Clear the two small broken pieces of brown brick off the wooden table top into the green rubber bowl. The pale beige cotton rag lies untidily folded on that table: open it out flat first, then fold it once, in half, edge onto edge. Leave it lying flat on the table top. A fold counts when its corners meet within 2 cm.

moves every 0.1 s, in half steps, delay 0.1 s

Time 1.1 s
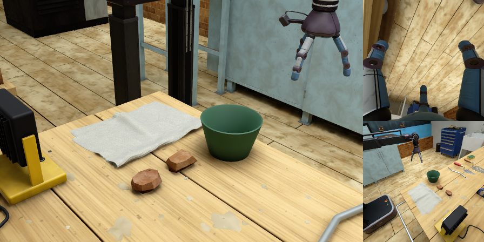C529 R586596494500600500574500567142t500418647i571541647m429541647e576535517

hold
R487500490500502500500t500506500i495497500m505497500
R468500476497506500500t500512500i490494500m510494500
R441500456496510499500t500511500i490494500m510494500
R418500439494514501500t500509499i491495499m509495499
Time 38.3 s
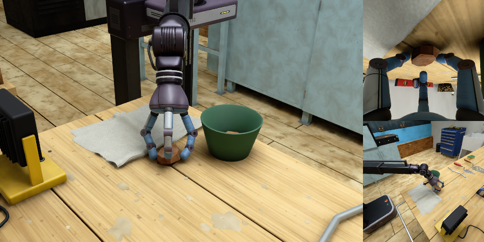C529 R493623433500584445586472458063t500456647i534523646m471517645e495571491

Rt500497500
Ri502500500m495503501
hold
hold
Rm499501500
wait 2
R500494500
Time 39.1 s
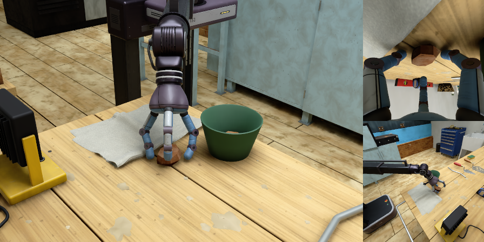C529 R493623433500584445586472458077t500453647i540524647m460523647e495571491

R500482500e501482498
R500468500e501466498
R500458500e503458500
R500462500e503462500
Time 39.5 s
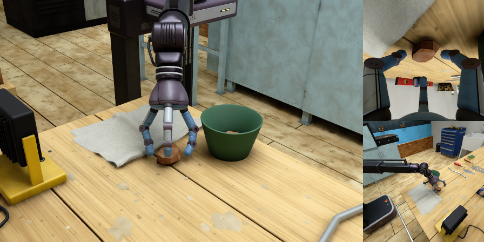C529 R493619433500584446586473458078t500453647i540524647m459523647e495567491

R500476500e502476501
hold
hold
hold
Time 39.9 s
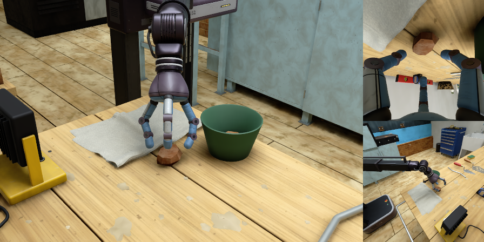C529 R493616433500584446586473458078t500453647i540524647m459523647e495564491

R499508502507500500500
R500518503517500500500
R501528506529500501500
R501532506536498502500
R501530506536490505500
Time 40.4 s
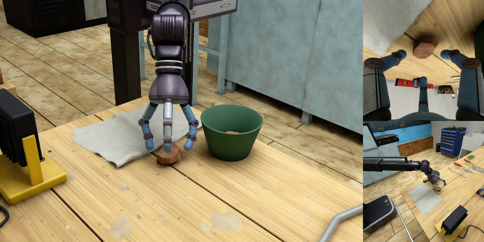C529 R493619433500589455587478455078t500453647i540524647m459523647e495564485

R501524506532482507500
R501516506526472509500
R499512504520466510500
R500508503517462510500
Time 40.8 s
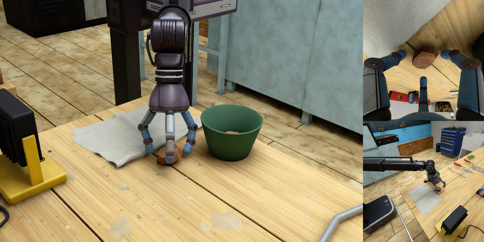C529 R493623435500596471592489462078t500453647i540524647m459523647e495564477

R499508502516462509500
R500506503516462509500
R500506503514460508500
R502504501514460508500
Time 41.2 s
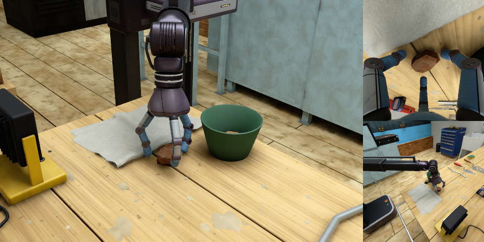C529 R493625436500598481599497486078t500453647i540524647m459523647e495564472

R502504501514460508500
R500504503515460506500
R499504502514460505500
R499502502510466503500
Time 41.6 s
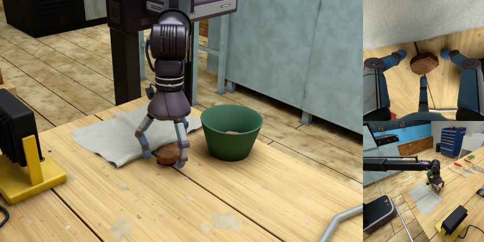C529 R493625436500599488600501506077t500453647i540524646m459523647e495564468

R499502502509476502500i502499500
R502500501504486501500i501499500
R500500500
hold
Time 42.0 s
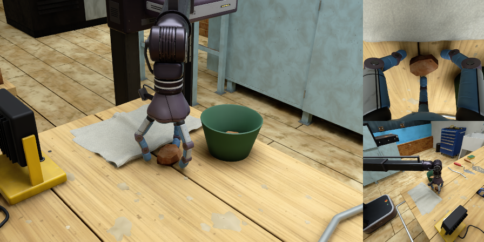C529 R493626437500600493598502520078t500453647i541523647m459523647e495564466

Ri500501500
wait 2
R500500500502486501500t500506500i495497500m505497500
R500500500500470503500t500511500i490494500m510494500
R501500498500460503500t500512500i490494500m511494500
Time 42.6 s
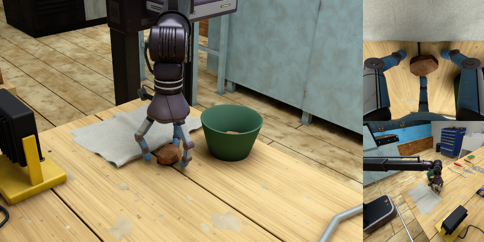C529 R493626437500600493597502524072t500457647i538522647m462522647e495564466

R501500498500458503500t500512500i490494500m511494500
R500500500500470503500t500512500i490494500m511494500
Rt500501500i498499500m505497500
Rt500505497i492496497m508495496
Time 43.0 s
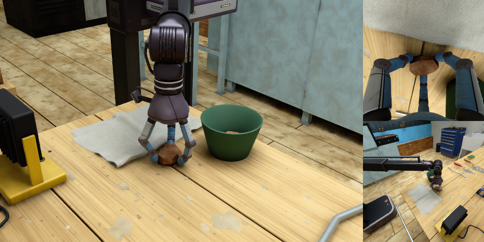C529 R493625436499600493590503544050t500468648i530517647m471517648e495564466

Rt500511495i485492494m516491493
R500500500t500516494i480490492m521488491
Rm521488491
Ri481493493
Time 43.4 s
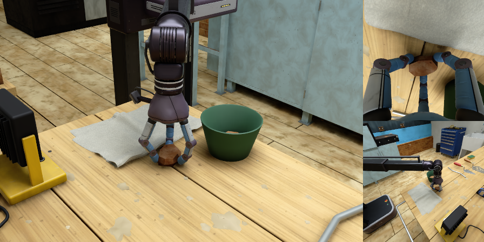C529 R493626436499600493589504545047t500470646i528514646m471517647e495564466

hold
Ri481494493m520488491
hold
hold
hold
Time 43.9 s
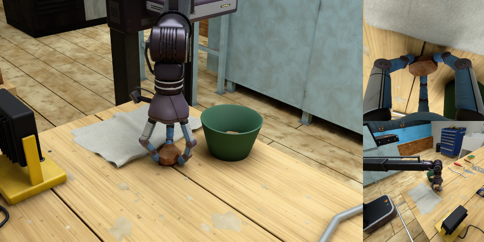C529 R493626436499600493589504545047t500470646i528515646m471517647e495564466

hold
R500496500t500512496i481495493
R500484500e500484500
R500466500e500468500
R500448500e499454502
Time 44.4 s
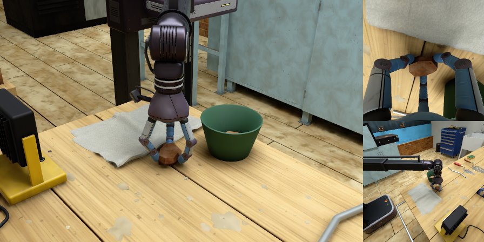C529 R493623436499600493589504545047t500470646i527515646m470517647e495562466

R500432500e500444503
R500428500i481496493e500442503
R502428501e500442503
R502428501e499442502
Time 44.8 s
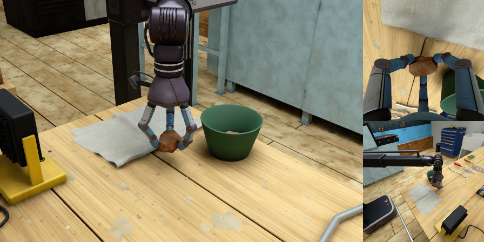C529 R493614436499600493589504545047t500471646i527516646m470517647e495552466

R502428501e499442502
R500434500e498442499
R500448500e498448499
hold
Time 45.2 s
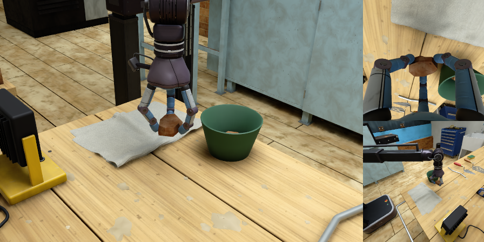C529 R493604436499600493589504545047t500471646i526516646m470517647e495543466

R500486500
hold
Rm523489491
hold
hold
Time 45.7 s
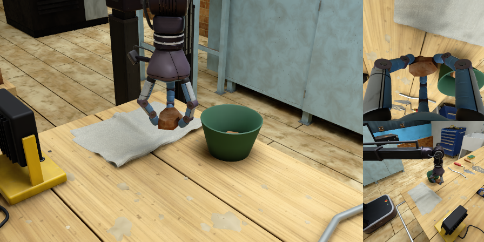C529 R493602436499600493589504545047t500471646i526516646m470517647e495541466

R521498506
R543498512503500500500
R572500521
R588500526506500499500
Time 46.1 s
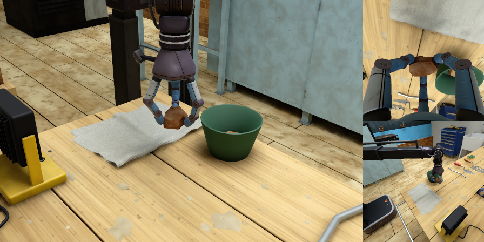C529 R499602438499600494589503545047t500471646i526516646m470517647e500541467

R597500530506500499500t499510497i482496494
R602500531506500499500
R602500531506500499500
R600500530506500499500
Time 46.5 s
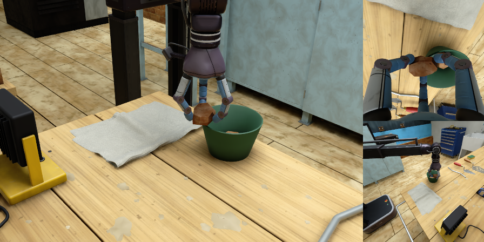C529 R515602443500600497589502545047t500471646i526516646m470517647e515541470

R585500523506500499500
R564500518
R539500511
hold
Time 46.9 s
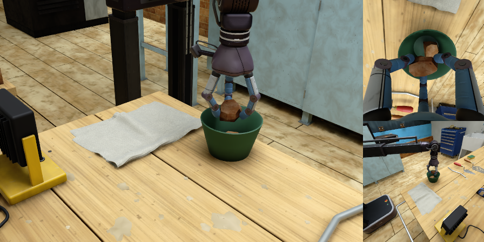C529 R528602447500600500589500545047t500471646i526516646m470517647e526541472

hold
Rt499510496i482497494m524490490
hold
hold
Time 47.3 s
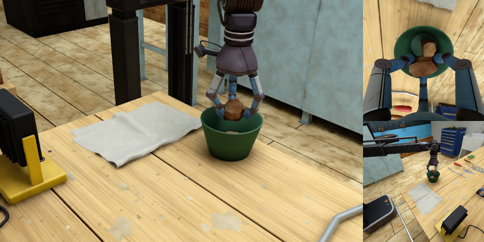C529 R528602447500600500589500545047t500471646i527516646m470518647e526541472

R500504500t499509497
R500518500e500518497
R500536500e500536497
R500552500e500548497
